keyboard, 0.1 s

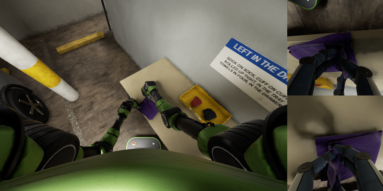R 43 946 444, 19 95 -23, 73 -29 -61, 0, tips 0 -6 145, 12 6 147, -12 5 145. L -39 946 364, 50 86 8, -32 10 94, 0, tips 0 6 146, 12 -6 147, -12 -6 147. Base. Head 0 63. Camera 1813, 0 89 45, 100 0 0

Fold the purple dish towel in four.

R> a2 f3 w1 L> a2 f2 w1
